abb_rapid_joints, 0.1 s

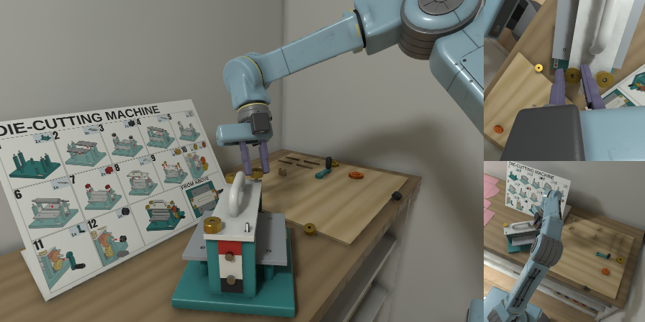R joints 28 39 50 85 -37 105 -157, 528 72 158, -43 31 -85, 59 81 -1, 23. Torso joints 453. Base. Camera 227 464 336, 64 -70 -32, -75 -66 -3
MoveAbsJ [28.3,39.4,49.6,85.3,-36.5,104.9,-157.0], vmax, fine, tool0;
g_MoveTo 22.5;
Set_torso [453.2];
Set_base [0.0,0.0,0.0];

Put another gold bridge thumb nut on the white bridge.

MoveAbsJ [28.4,39.5,49.6,85.6,-36.3,104.3,-156.8], vmax, fine, tool0;
g_MoveTo 18.9;
Set_base [0.0,0.2,0.0];
